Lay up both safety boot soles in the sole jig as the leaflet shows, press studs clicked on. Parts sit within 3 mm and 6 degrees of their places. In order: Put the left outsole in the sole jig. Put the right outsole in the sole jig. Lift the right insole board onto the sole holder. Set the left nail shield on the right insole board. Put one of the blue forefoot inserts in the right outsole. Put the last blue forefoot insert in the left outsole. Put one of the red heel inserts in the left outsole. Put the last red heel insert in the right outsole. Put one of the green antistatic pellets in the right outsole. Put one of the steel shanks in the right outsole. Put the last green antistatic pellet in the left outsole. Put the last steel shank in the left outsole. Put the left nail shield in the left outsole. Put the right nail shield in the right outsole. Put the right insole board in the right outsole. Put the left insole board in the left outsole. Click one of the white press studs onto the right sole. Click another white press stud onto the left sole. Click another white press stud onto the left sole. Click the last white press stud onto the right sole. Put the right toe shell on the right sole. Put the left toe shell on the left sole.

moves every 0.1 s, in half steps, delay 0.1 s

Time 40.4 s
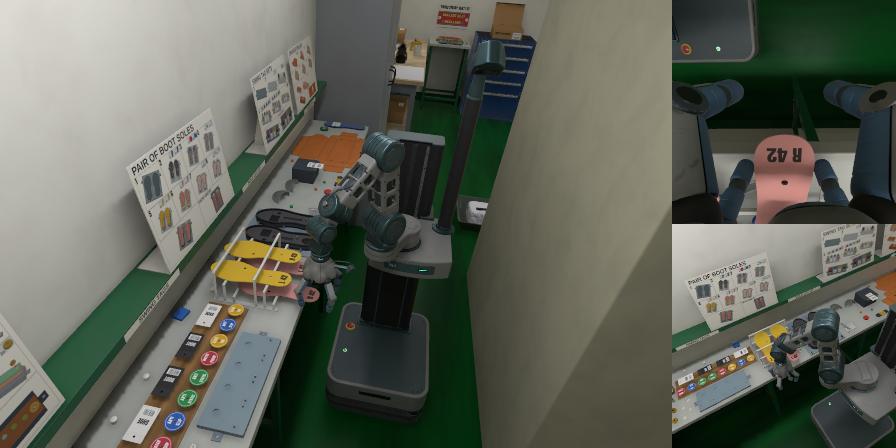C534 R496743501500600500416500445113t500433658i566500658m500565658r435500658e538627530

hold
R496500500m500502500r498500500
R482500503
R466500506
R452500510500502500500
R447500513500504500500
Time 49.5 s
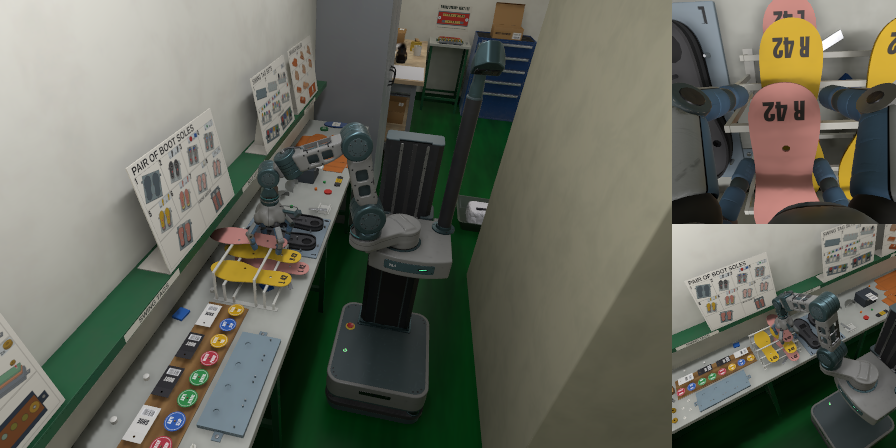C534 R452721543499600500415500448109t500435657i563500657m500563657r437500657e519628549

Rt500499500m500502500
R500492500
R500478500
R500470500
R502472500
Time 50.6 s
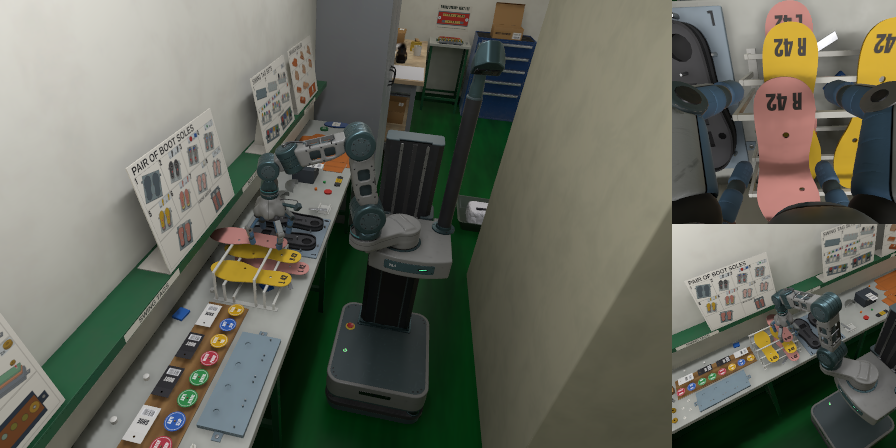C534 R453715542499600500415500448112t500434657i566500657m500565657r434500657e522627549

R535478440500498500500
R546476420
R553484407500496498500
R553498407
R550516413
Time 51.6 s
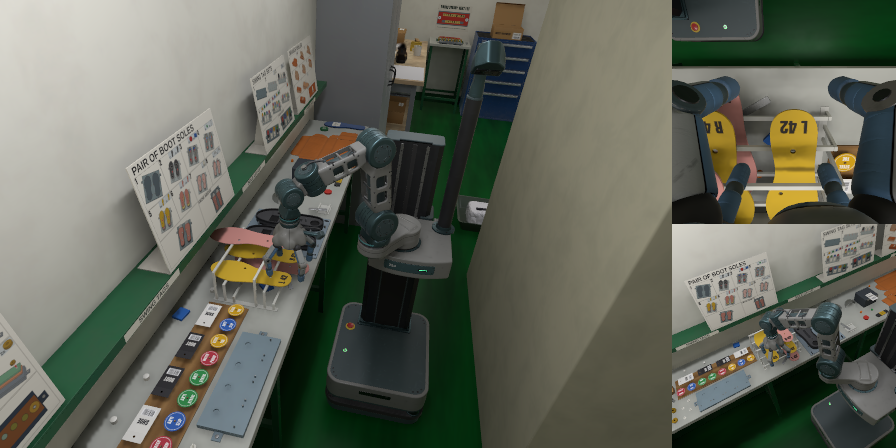C534 R473721507500600500417500445122t500430657i570500657m500570657r430500657e532627535

R505514490
hold
hold
hold
R496516502
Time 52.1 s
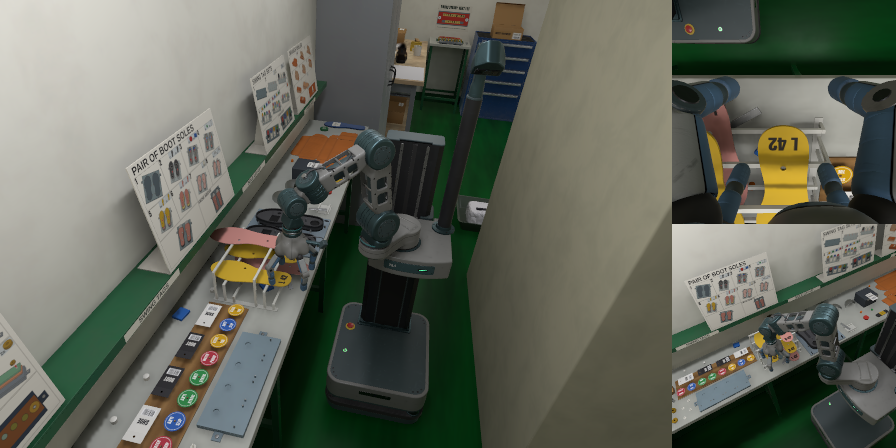C534 R474724505500600500417500445122t500430657i570500657m500570657r430500657e532627535

R492532502
R492538502
R494530500
R498516500
R500506500
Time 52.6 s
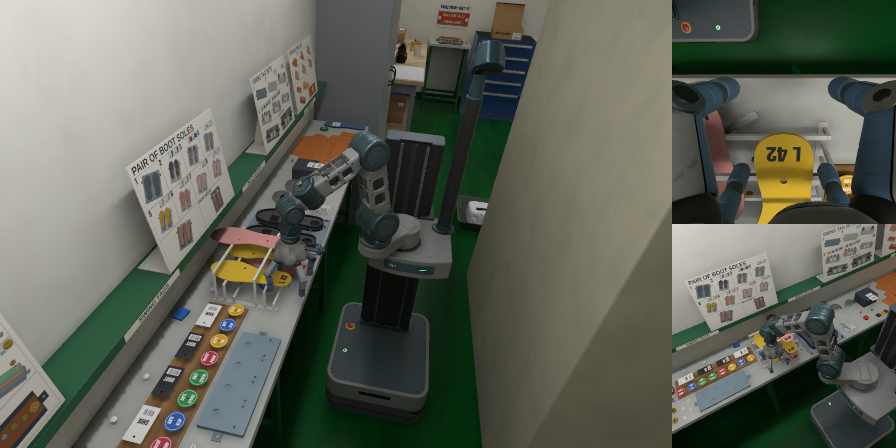C534 R473731505500600500417500445122t500430657i570500657m500570657r430500657e528628533

hold
hold
Rt500507500i494500500m500494500r506500500
Rt500502500i498500500m500497500r502500500
Rt500505500i492500500m500492500r508500500
Rt500505500i495500500r505500500
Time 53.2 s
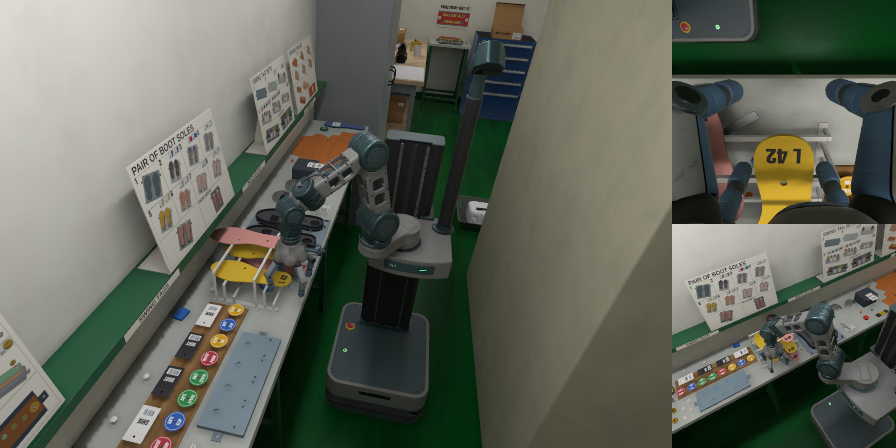C534 R473731505500600499417500445114t500433657i567500657m500566657r433500657e528628533

Ri495500500m500495500r505500500
Rt500505500i495500500m500495500r505500500
Rt500502500i497500500m500497500r503500500
Rt500504500i493500500m500492500r508500500
Rt500504500i493500500m500491500r508500500
Rt500506500i492500500m500490500r510500500
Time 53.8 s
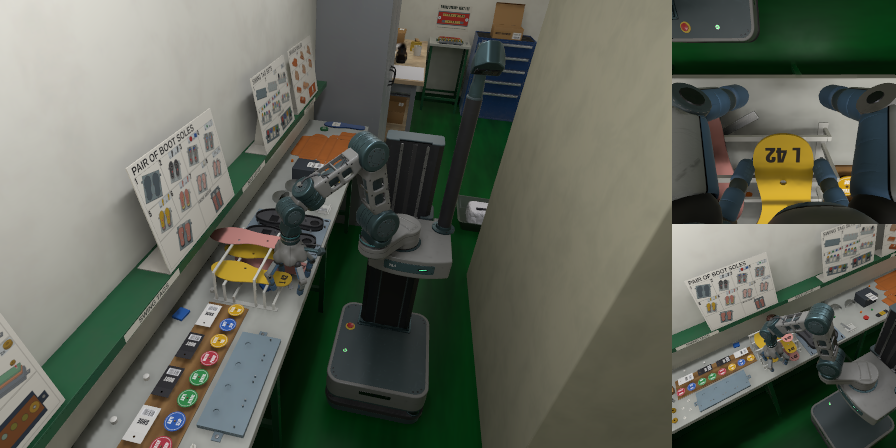C534 R473731505500600499417500445099t500442657i557500657m500560658r439500658e528628533

Rt500499500i502500500m500499500r502500500
Rt500498500i504500500m500499500r503500500
hold
hold
R502500500m500497500r504500500
R516500497r505500500
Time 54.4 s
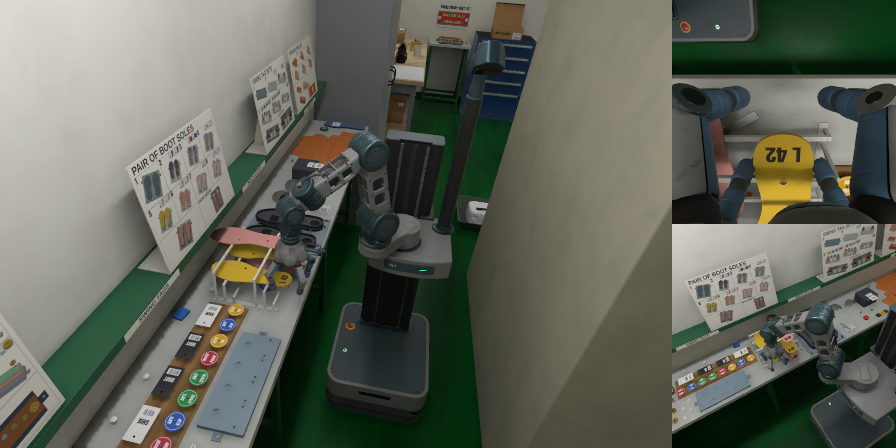C534 R473731505500600499417500445100t500442657i558500657m500560658r439500658e528628533

R534500494m500496500
R548500490r506500499
R552500489
R548500492m500495499r506500499
R536500494
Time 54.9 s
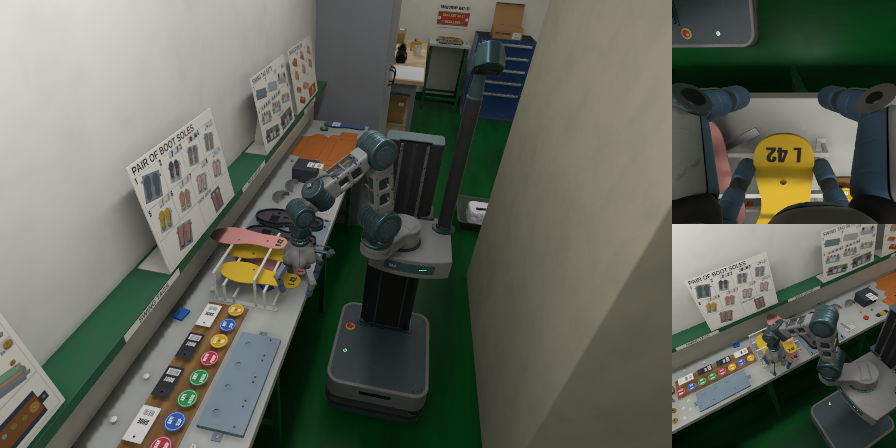C534 R482731503500600499417499445100t500442657i558500657m500561658r440500657e536627534

R520500497m500494500r506500500
Rm500493500
hold
Rm500492500
hold
Rt500491500i509500500m500502500r497500500
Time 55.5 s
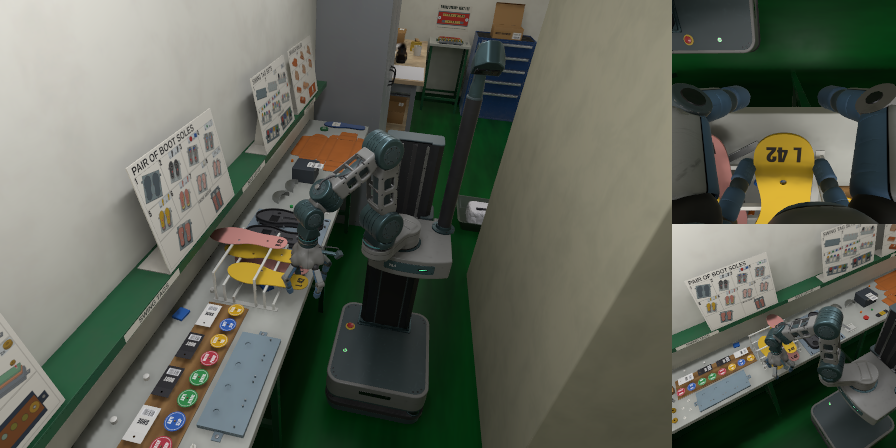C534 R486731502500600499417500445100t500442657i558500657m500560657r440500657e538626534

Rm500504500r495500500
Rm500505500r494500500
Rm500505500r495500500
hold
hold
R492500500
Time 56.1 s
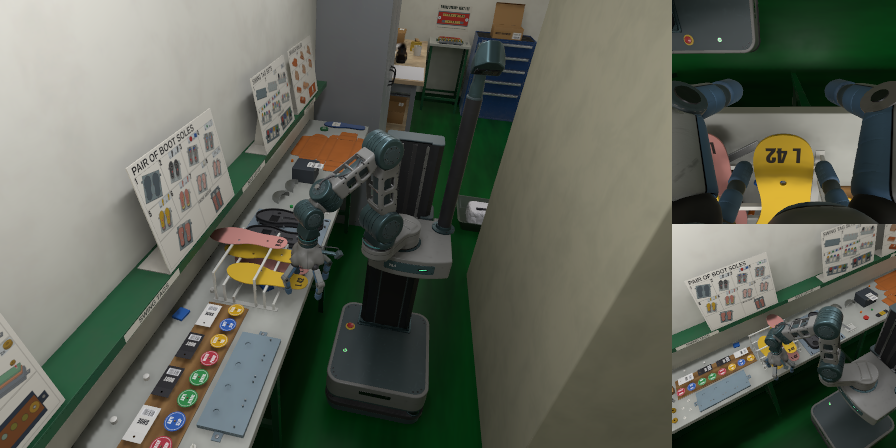C534 R486731502500600499417500445114t500433657i567500657m500566657r433500657e538626534

R476500503m500501500
R458500508
R446500511500496500500
R448500509
R456502506500496500500
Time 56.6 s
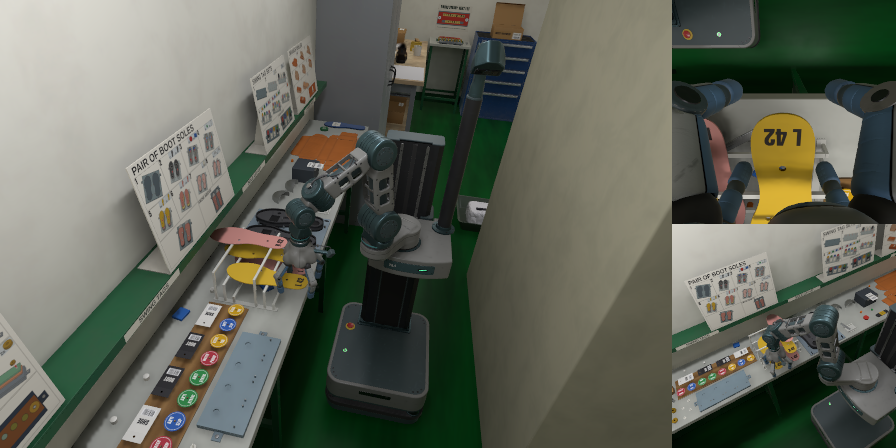C534 R477731504500600500417500444115t500433657i567500657m500567657r433500657e530628533

R470500504500496500500
hold
hold
hold
R500500500
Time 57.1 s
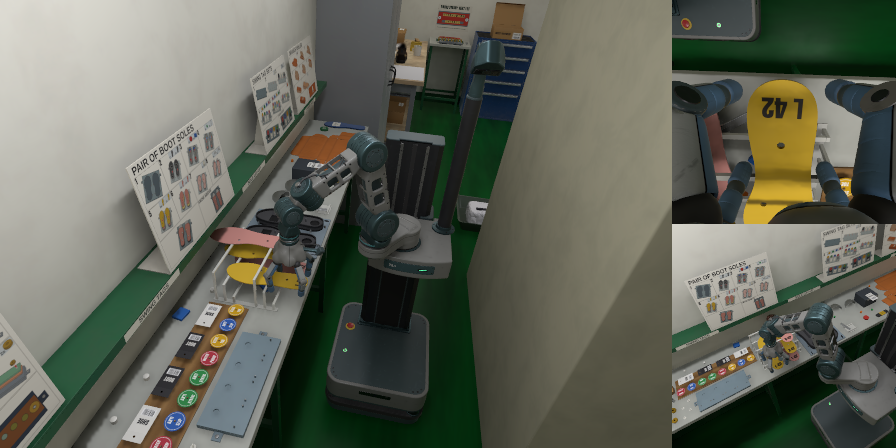C534 R472731505500600500419500442115t500433657i567500657m500567657r433500657e527628533

Rt500506500i494500500m500494500r506500500
Rt500512500i488500500m500488500r512500500
Rt500512500i488500500m500488500r512500500
Rt500512500i488500500m500488500r512500500
Rt500502500i498500500m500498500r502500500
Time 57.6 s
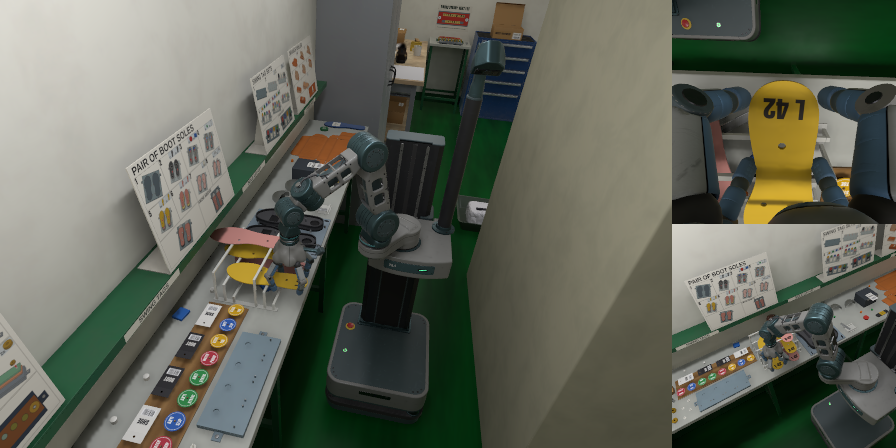C534 R472731505500600500419500442092t500445658i557500658m500556658r444500658e527628533

Rt500502500i495500500m500496500r505500500
Rt500505499i490500499m500491499r510500499
Rr510500499
Rr509500499
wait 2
R508488500
R518476497
R538478492
R555488487
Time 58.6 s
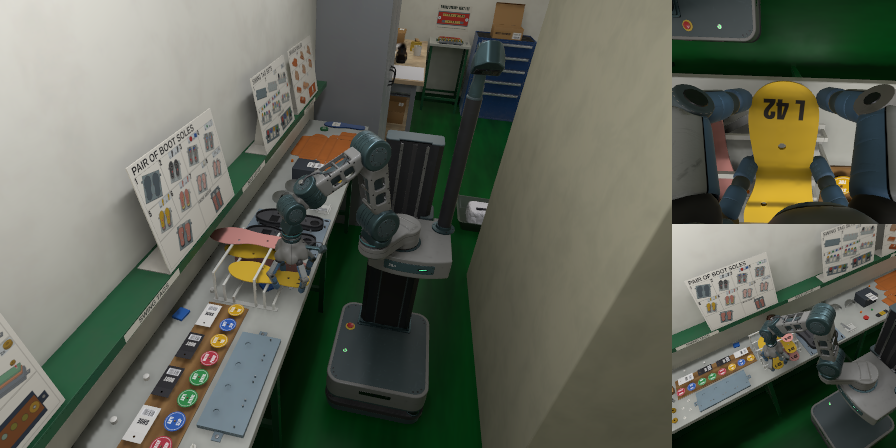C534 R476728504500600499419500442091t500445657i556500658m500555658r444500658e531627534

R575496484
R589496481
R595498479
R593498477
R581496482
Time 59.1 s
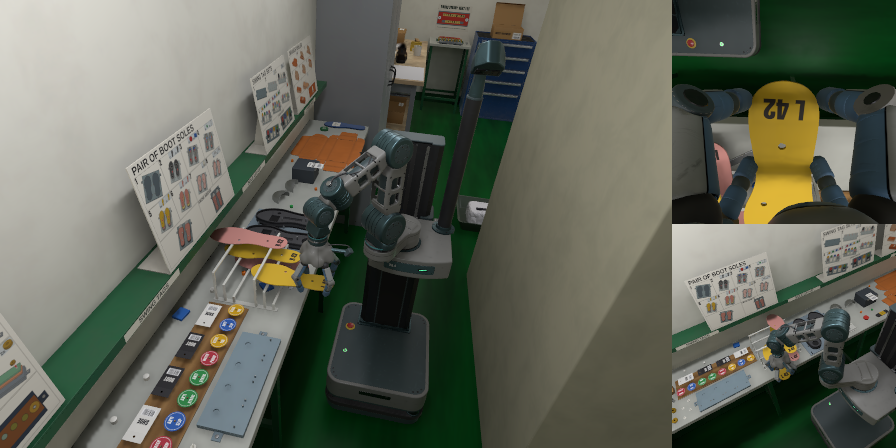C534 R498727499500600500418500442091t500445657i556500658m500555658r444500658e549626536

R566488491
R534472506
R505454520
R478438537
R463432550
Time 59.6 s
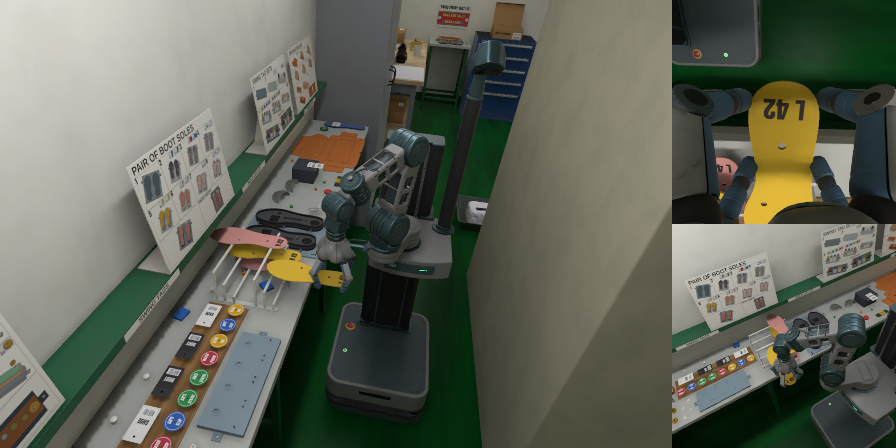C534 R505718501500600499419500442091t500445657i556500658m500555658r444500658e559627542

R451442563
R442460571
R436480577
R436494581
R438506581
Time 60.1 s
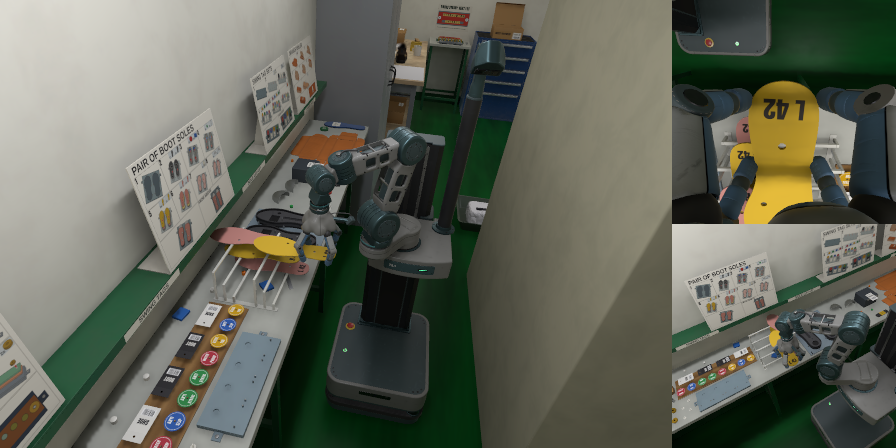C534 R491709520501600499419500442091t500445657i556500658m500555658r444500658e556628546

R440516577
R445526567
R455530554
R468532534
R479528515
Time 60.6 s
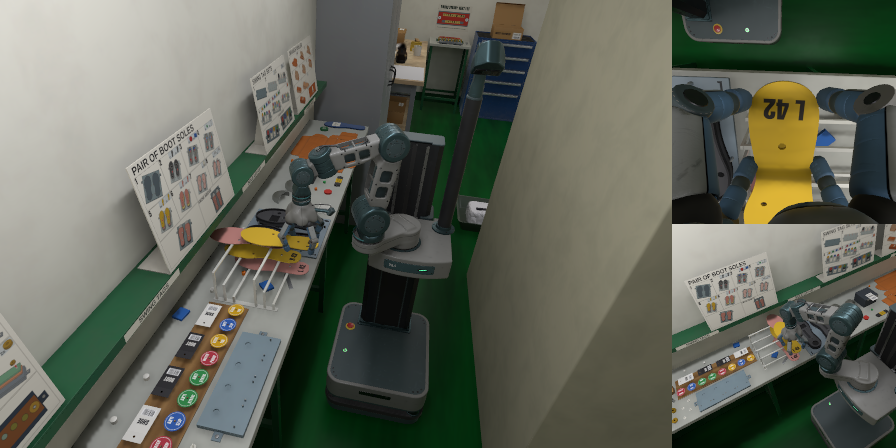C534 R478716536501600499419500442091t500445657i556500658m500555658r444500658e544626548

R490516505
hold
R500500500
hold
hold
R500502500
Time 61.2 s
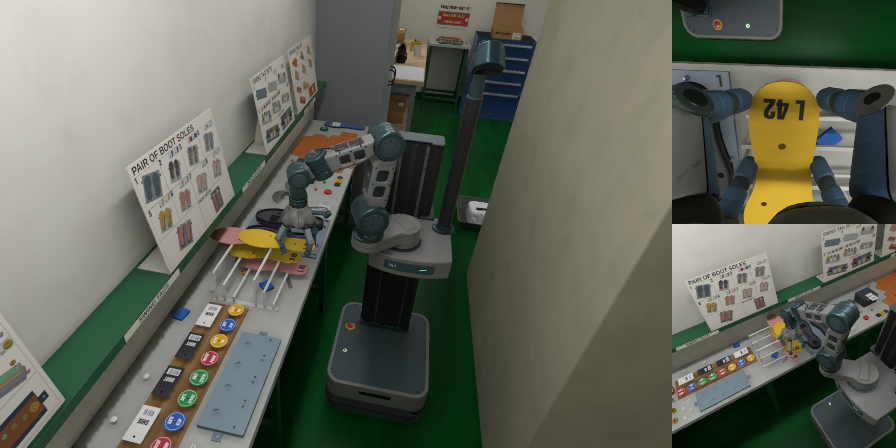C534 R476718536500600500419500442091t500445657i556500658m500555658r444500658e542626548

R502506500500498500500
R504510500500496500500
R504510500
R502506500
hold
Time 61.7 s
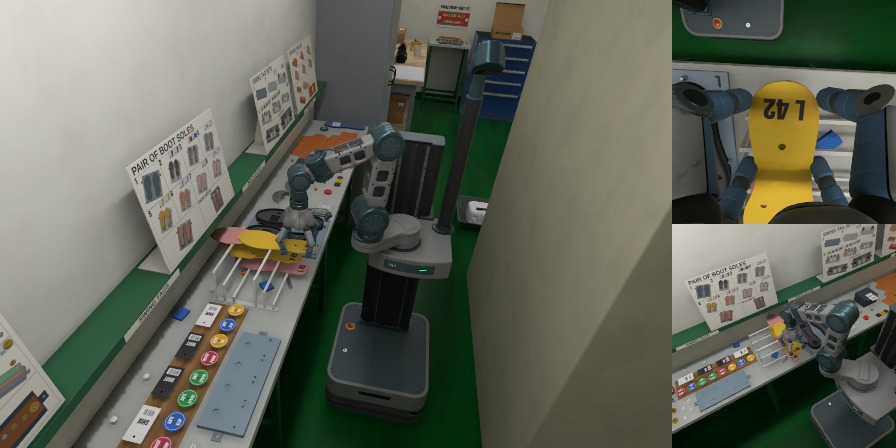C534 R477720536500600500420500441091t500445657i556500658m500555658r444500658e542626548

R500498500
hold
R500500500500500500500
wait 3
Rt500502500i495499500m500496500r504499500
Rt500501500i499500500m500501500r499500500
Rt500498500i502500500m500502500r498500500
Rt500496500i504500500m500504500r496500500
Rt500490500i510500500m500510500r491500500
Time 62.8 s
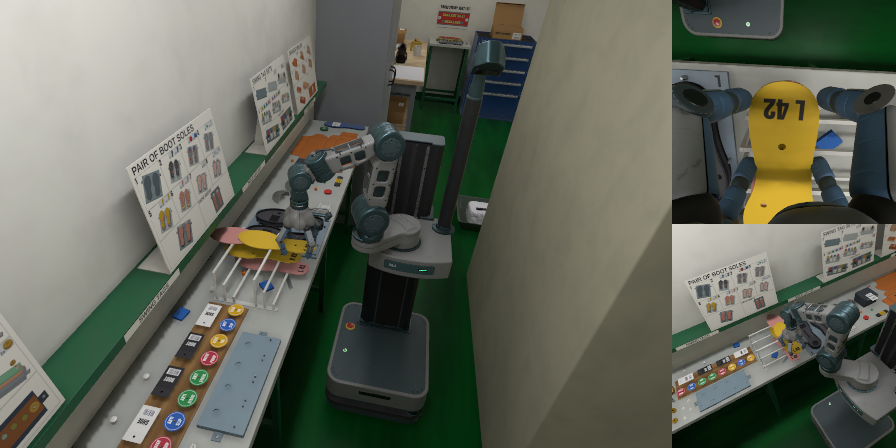C534 R477720536500600500420500441095t500444657i558500658m500557658r442500658e542626548

Rt500490500m500510500r491500500
Rt500494500i505500500m500506500r494500500
Rr498500500
R500492500
R500478500
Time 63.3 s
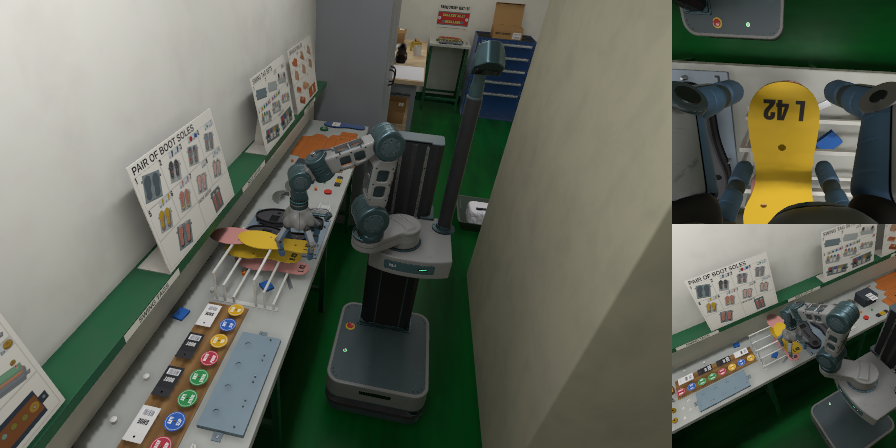C534 R477720536500600500420500441113t500434657i566500658m500566658r434500658e543626548

R500470500
R500472500
R500480500
hold
hold
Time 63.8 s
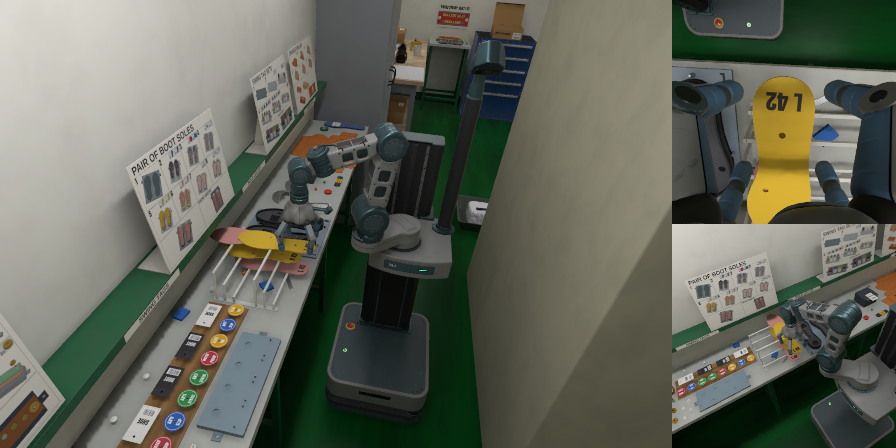C534 R477713536500600500420500441113t500434657i566500658m500566658r434500658e545627549

R500500500
hold
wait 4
Rt500491502i506500501m500507500r518500500
Rt500479498i508500500r508500503
Rt500467491i509500500r507500503
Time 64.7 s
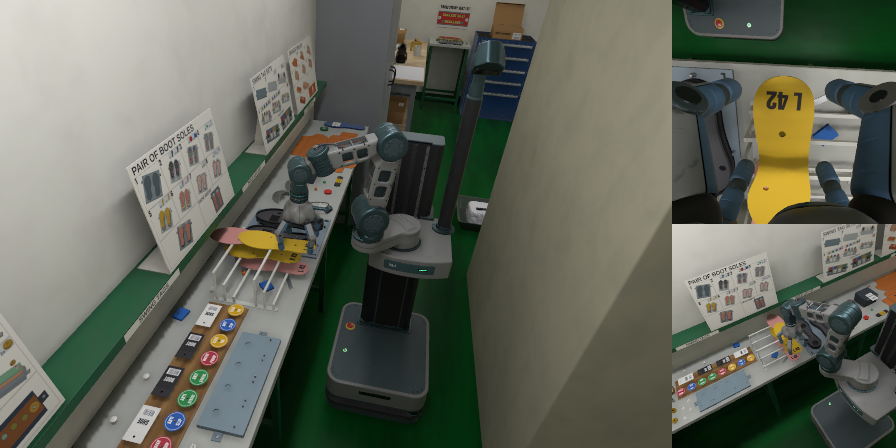C534 R477713536500600500420500441127t500424658i570500658m500570658r444500659e545627549

Rt500467488i508500500r507500503
Rt500475489i507500500r509500502
Rt500484493i506500500r510500502
Rt500488494i506500500r511500501
Rt500489494i506500500r512500500
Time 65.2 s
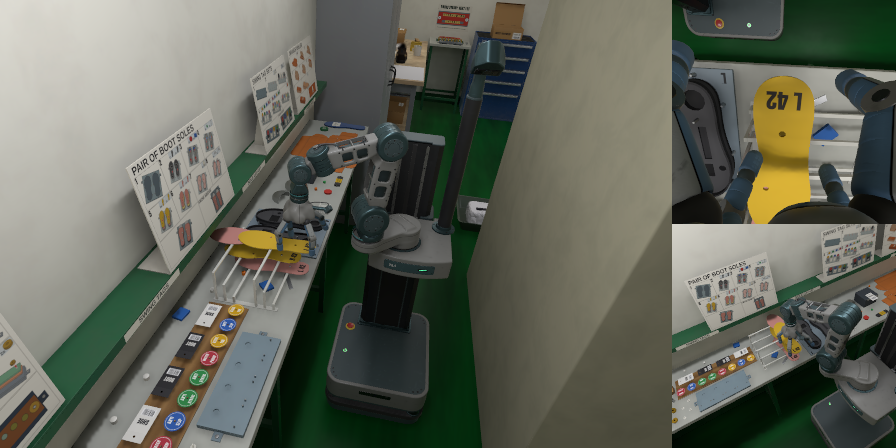C534 R477713536500600500420500441161t500385644i580500658m500572658r454500662e545627549

Rt500489492i506500499r514500499
Ri507500499r514500499
Ri507500499r513500498
Ri506500499r513500497
Ri506500499r514500497
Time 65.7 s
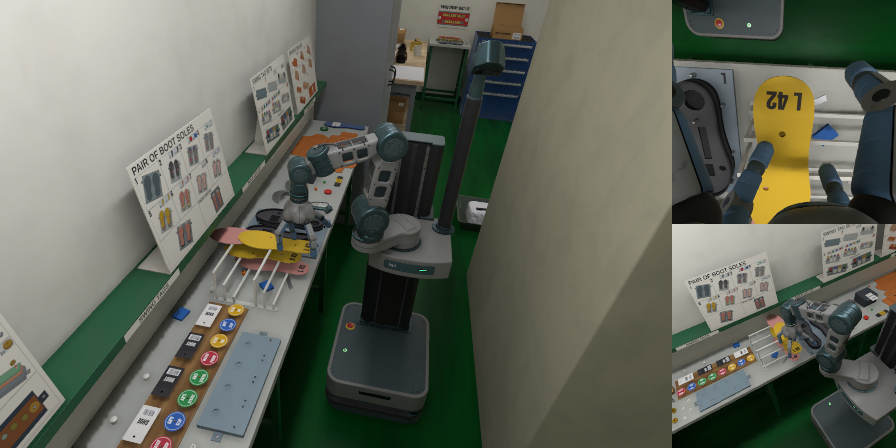C534 R477713536500600500420500441161t500377638i591500657m500572658r474500660e545627549

R494498492500498500500i506500498r512500497
R481496483498496502500i506500498
R462492466494490504500i506500498r504500499
R441486447488484507500
R431484433486482509500
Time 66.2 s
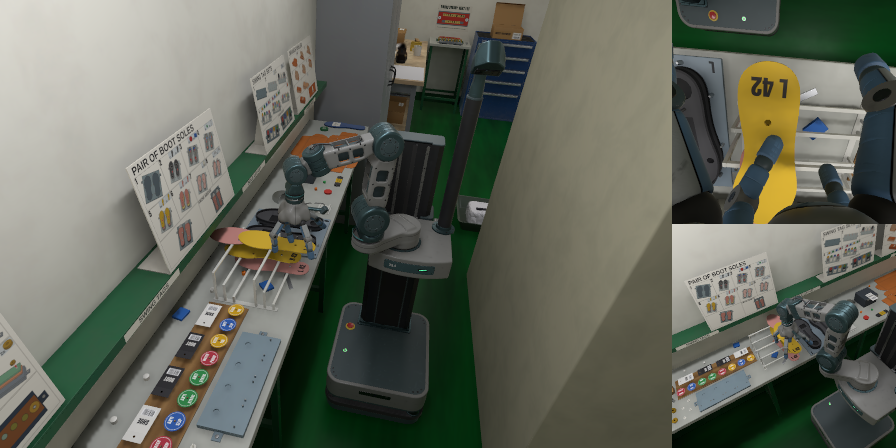C534 R470712530498600496424496435161t500377638i599500655m500572658r486500658e538626547

R426486428484480509500
R430488421484478509500
R432488419482478509500
R438490419482478509500
R446492425482480509500
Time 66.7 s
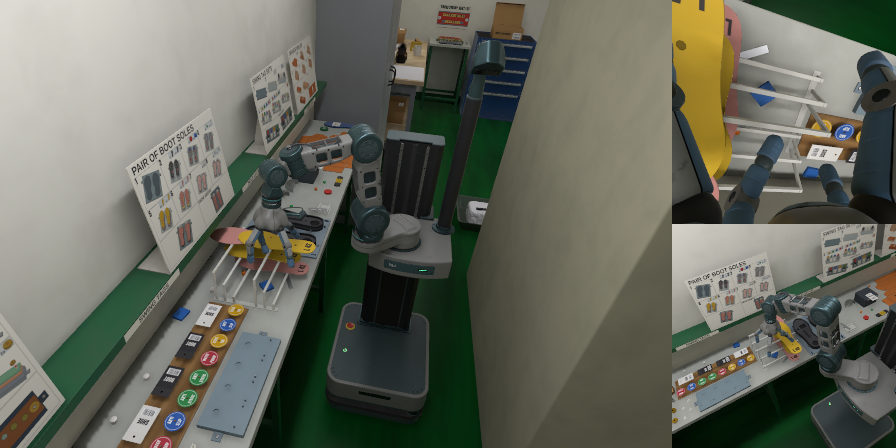C534 R452708509493598482438482424161t500377638i600500654m500572658r486500658e522628544

R459496440486484507500
R472498459490488505500
R485498477
R493498490496498502500
hold
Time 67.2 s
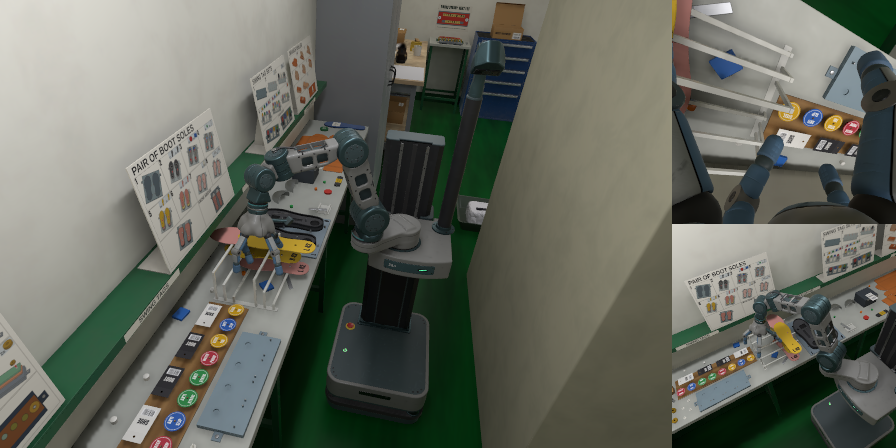C534 R445708499492596475446475420161t500377638i600500654m500572658r486500658e514630542

hold
hold
hold
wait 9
R486494491490488505500
R469486482481474511500
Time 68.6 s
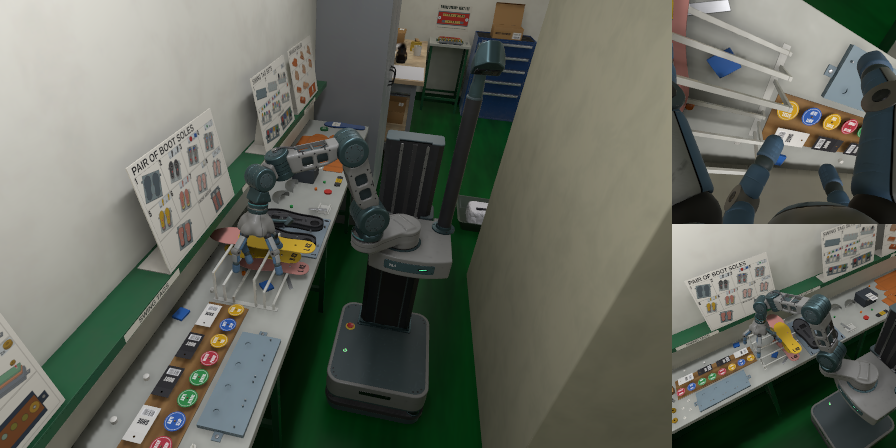C534 R445708499491596474446473420161t500377638i600500654m500572658r486500658e514630542

R455474476467460520500
R453464472459450526500
R465466480461456524500
R479480489471468516500
R492510498482484507500
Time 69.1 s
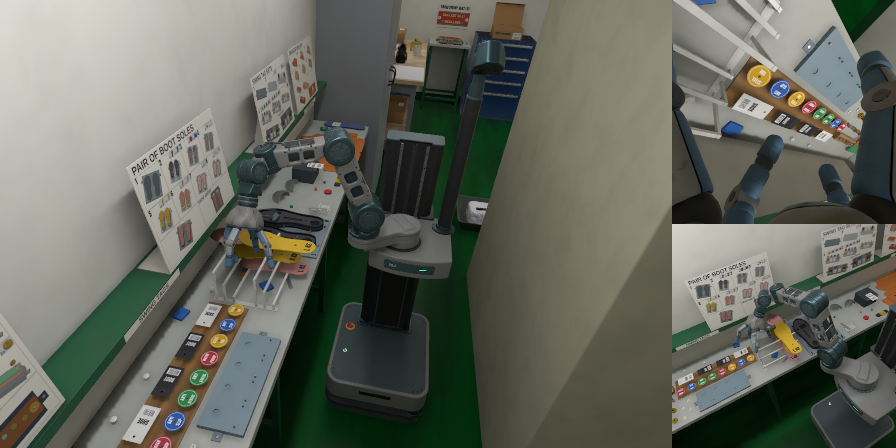C534 R435701493490583445483444419161t500377638i600500654m500572658r486500658e503633551

R494536506492498500500
R494552508496508492500
R494554506497512488500
R496556502499514486500
R500556500499512486500
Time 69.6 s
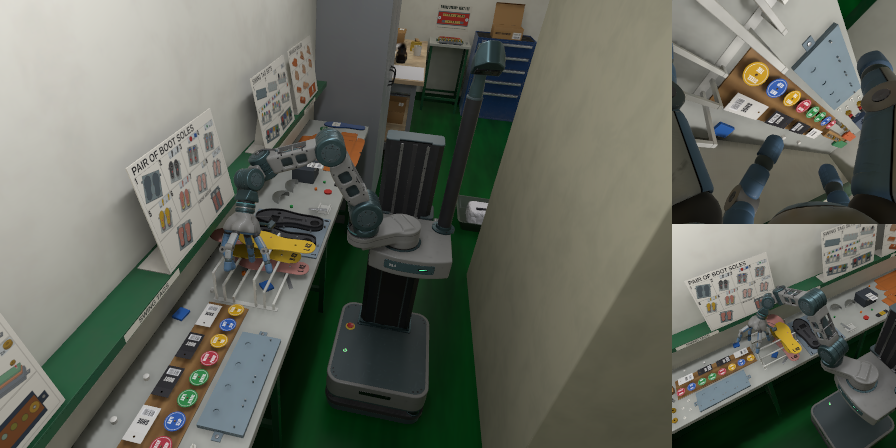C534 R433711494492580440479440423161t500377638i600500654m500572658r486500658e498636551

R508556498501510486500
R510554499503510488500
R510554499505512490500
R506554500505514490500
R504550500504512492500
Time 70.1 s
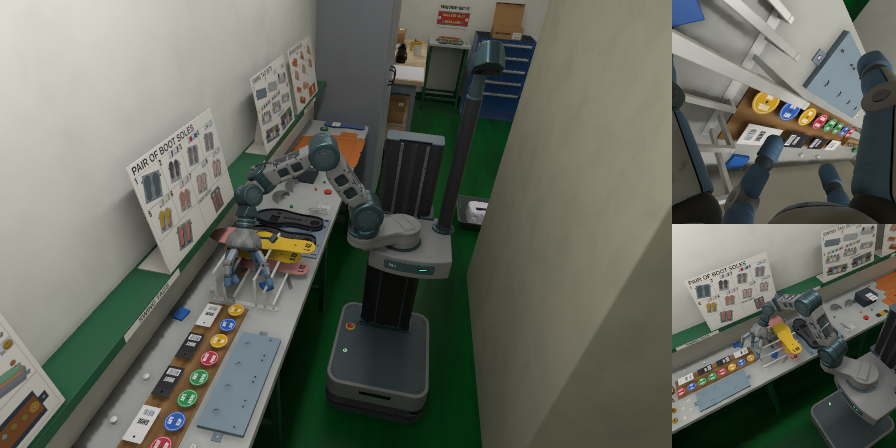C534 R435725493495582442465445425161t500377638i600500654m500572658r486500658e494639549

R506540500502508496500
R508528500
R504520500502502500500
R500514500
R500510500t500497497
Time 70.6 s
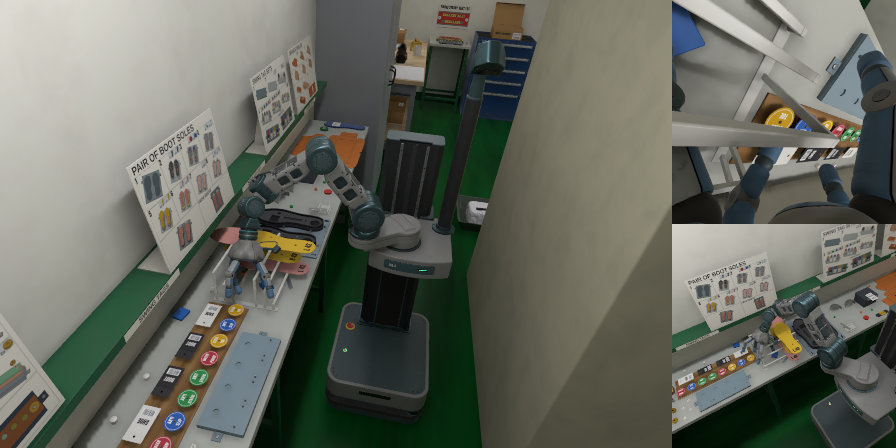C534 R436734493495583444459447426161t500377638i600500654m500572658r486500658e493640548

Rt500494495
Rt500492493
Rt500493493
Rt500498497
Rt500504504
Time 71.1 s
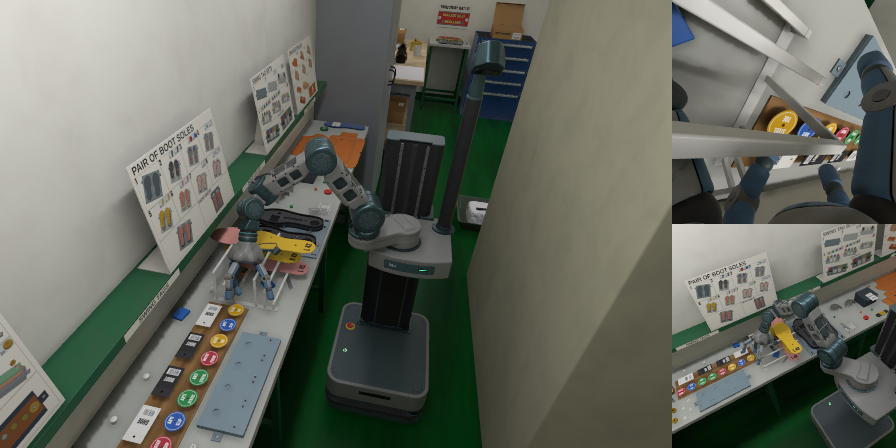C534 R436735493495583445459448425161t500369631i600500654m500572658r486500658e493640547

Rt500510509
Rt500509507
Rt500510507
Rt500506504
Rt500499499
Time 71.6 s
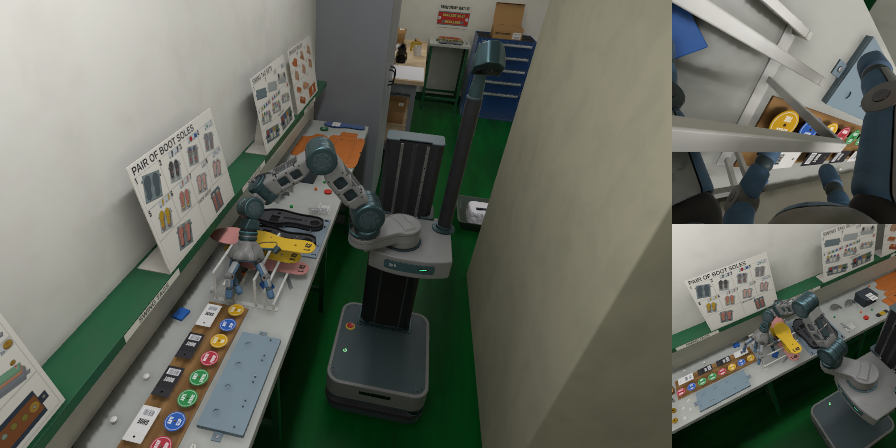C534 R436734494496584446458450424161t500381641i600500654m500572658r486500658e493640547

Rt500490493
R500506494t500490492
R500506494t500490491
R501504490494502502500
R503504478492504500500t500498498
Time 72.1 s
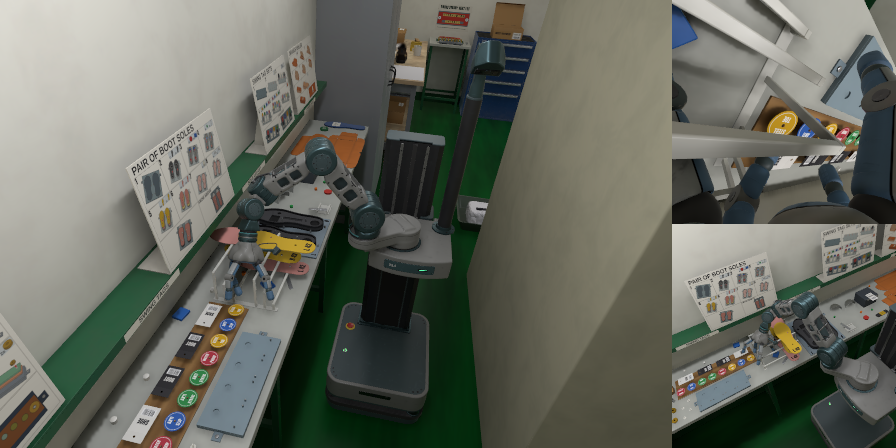C534 R436735493495584445459449425161t500370632i600500654m500572658r486500658e493640547

R504504470494504498500t500504505
R502506464498504494500t500510509
R500510468500506492500
R499512478499508490500t500509508
R497516484497508488500t500509506
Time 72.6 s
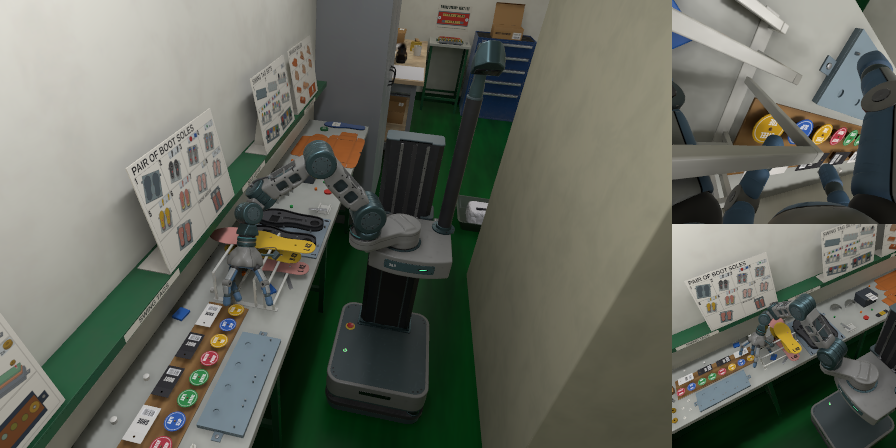C534 R437735487497585447452452426161t500376638i600500654m500572658r486500658e491642543

R498518492495510486500t500504503
R500516496489514485500t500499500
R502512496483514485500t500492494
R502508500479514485500t500490491
R502504502477512487500t500493492
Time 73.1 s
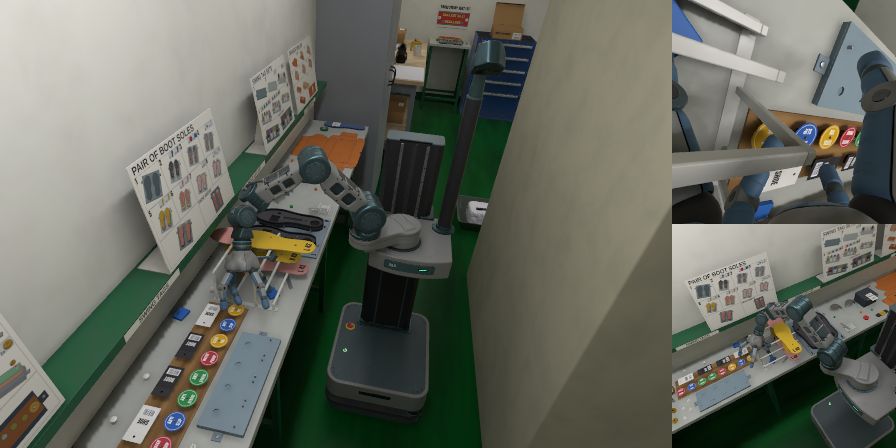C534 R437738486505583445439459433161t500373635i600500654m500572658r486500658e486647544

R504502502479510489500t500499499
R504502502484508493500t500507507
Rt500509509
R500502500494502500500t500509508
Rt500510508
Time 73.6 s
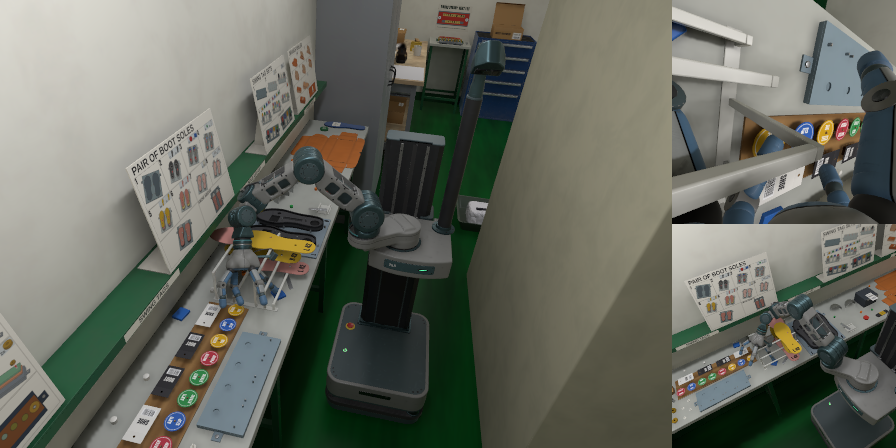C534 R438737487508577436431458441161t500372634i600500654m500572658r486500658e483649548

Rt500511508
Rt500507505
Rt500501501
Rt500493495
Rt500490492
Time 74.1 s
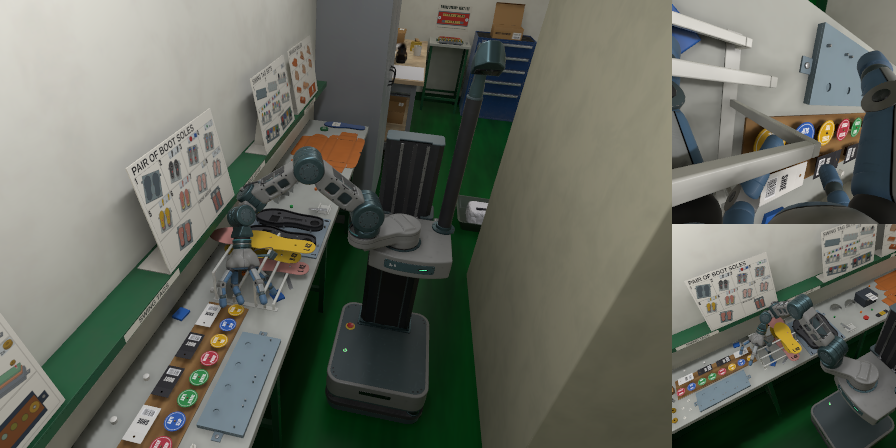C534 R437737486509577437430460441161t500380640i600500654m500572658r486500658e483649548

R500502500494500504500t500489490
R500494506498500500500
R497488510494502500500t500498498
R495484514486506503500t500503504
R493484518480508503500t500505505
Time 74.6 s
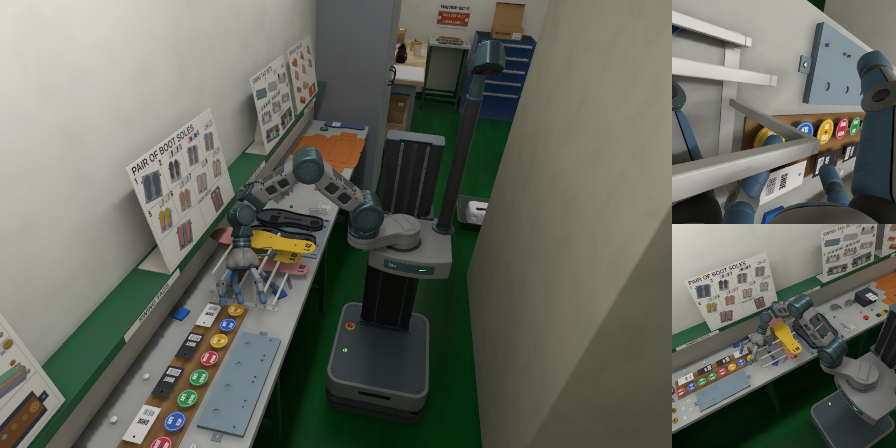C534 R437736487508575434429458443161t500369630i600500654m500572658r486500658e483649550

R493482520478508503500
R493486520478508503500t500502502
R495486520478508505500
R495486520480506507500
R495486520484504509500
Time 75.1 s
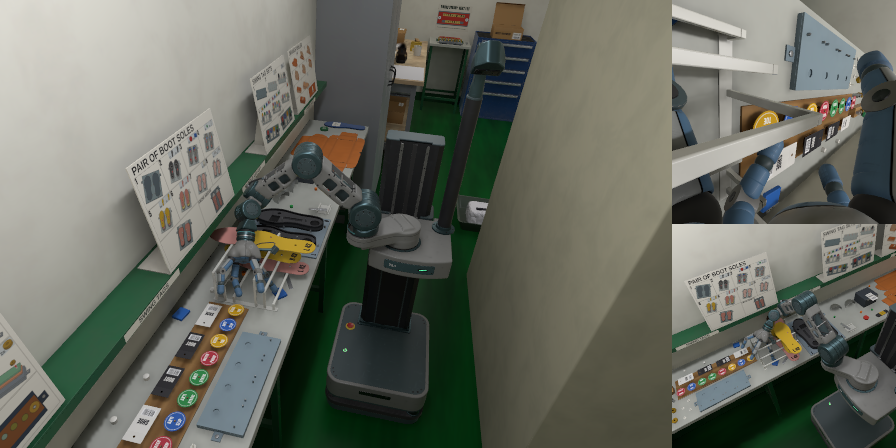C534 R435731492500562421427446458161t500373635i600500654m500572658r486500658e482649558

R497486518493502512500
R499488516501500518500
R501492512505496520500
R502500508507496516500
R502506504505498512500
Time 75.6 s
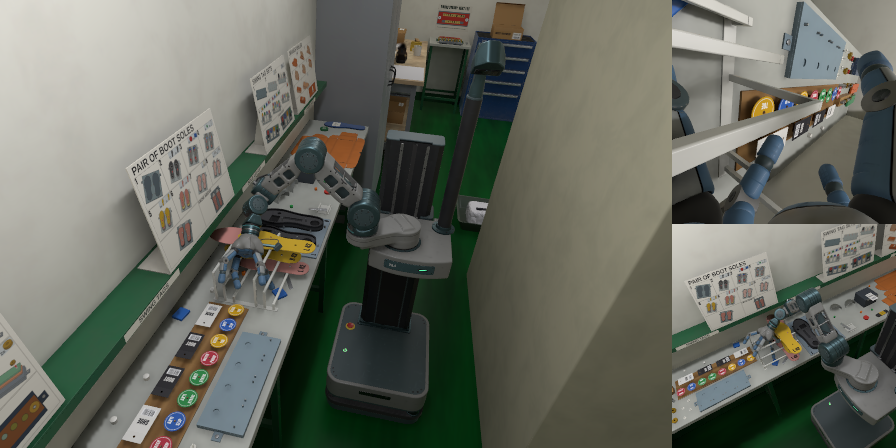C534 R435729496492559420436435459161t500373636i600500654m500572658r486500658e486645560

R504512500502498508500
R504510498502498504500
hold
Rt500502502
Rt500505504
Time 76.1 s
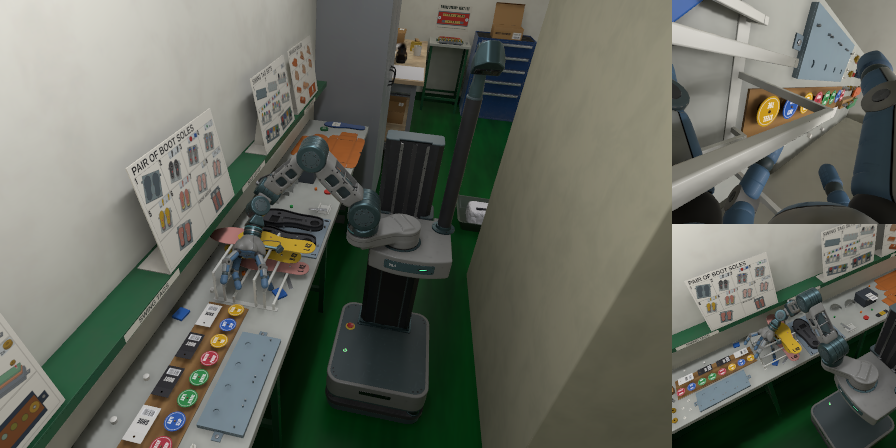C534 R435730496490560421439433457161t500374636i600500654m500572658r486500658e486645560

Rt500507505
Rt500507505
R502502502t500505503
R504502504500500498500t500499499
R504502506502500496500t500492494
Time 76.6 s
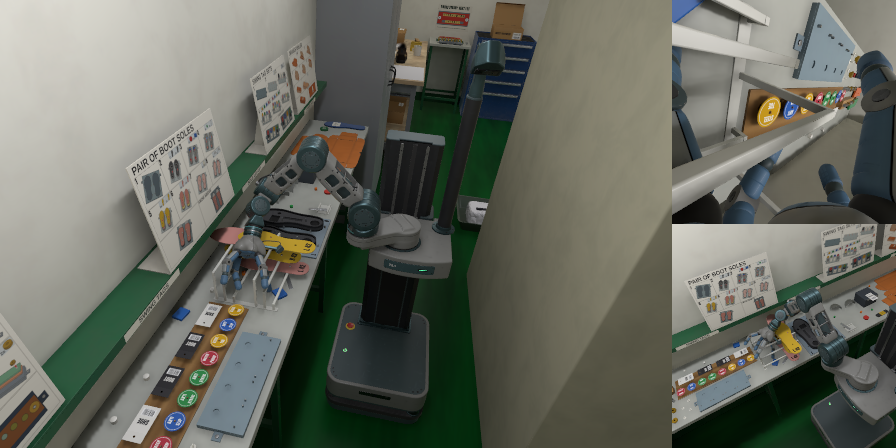C534 R435731497490561421439434457161t500383642i600500654m500572658r486500658e486645560

R504502506t500489491
R502502504500500496500t500490491
R502504502500502496500t500493493
R500504498500502496500t500497498
R500502494498502496500t500502503
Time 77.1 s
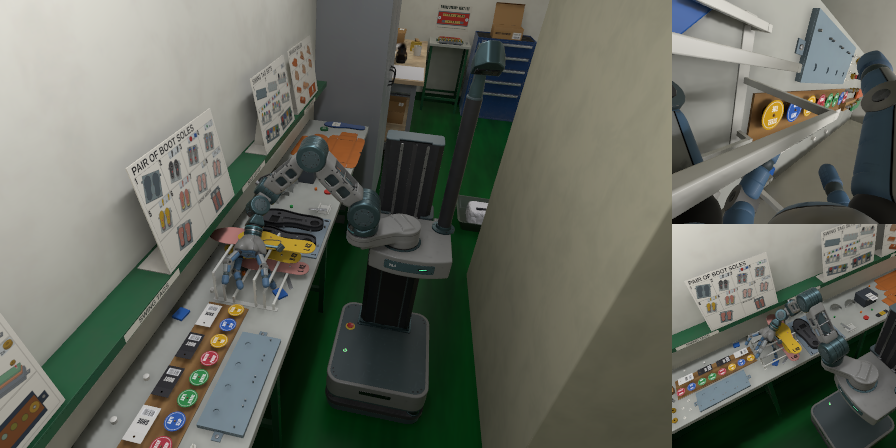C534 R436731498492561422436436457161t500369631i600500654m500572658r486500658e486645560

R500500494498500496500t500505505
R498502494498500496500
R498502494498502496500t500506505
R500502494498502496500t500503502
R500502494498502496500t500503502
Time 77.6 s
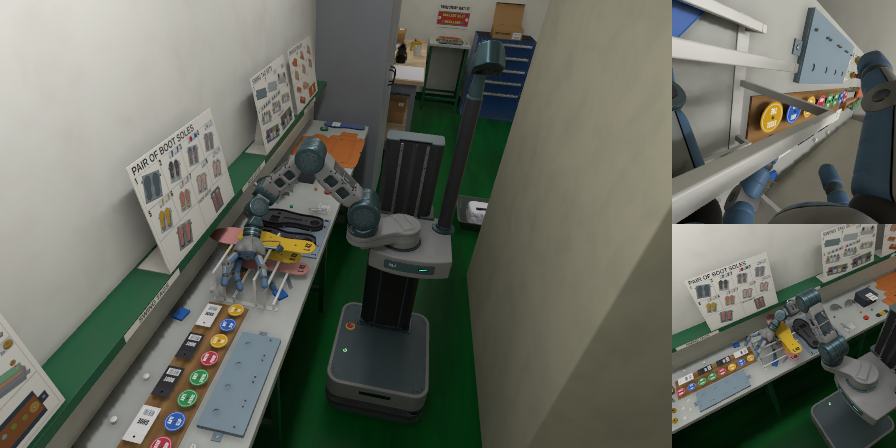C534 R436732496494560421433438458161t500376637i600500654m500572658r486500658e485646560

R500502492498502496500t500499499
R498502492498502496500t500497497
R498502494498502496500t500496497
R498502494498502496500t500494495
R500502494498502496500t500496497
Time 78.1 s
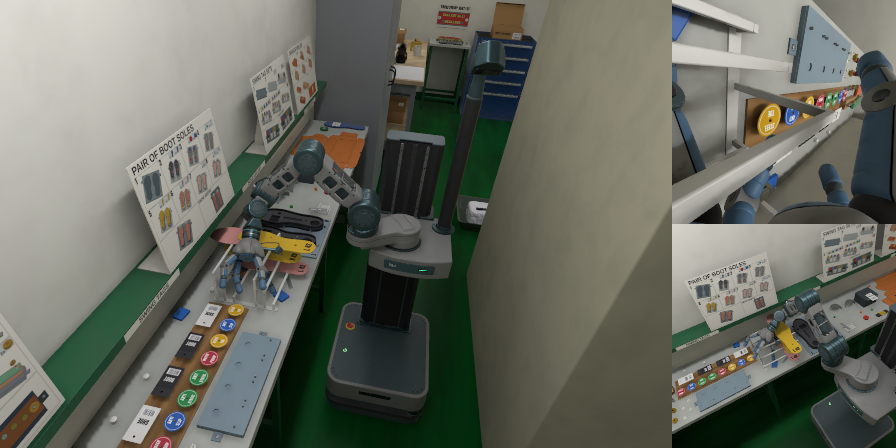C534 R435732495495559420430440460161t500375637i600500654m500572658r486500658e483648559

R500502494498502496500
R498502494498502496500t500501501
R498502496498502496500t500501501
R498502496498502498500
R500502496496502498500
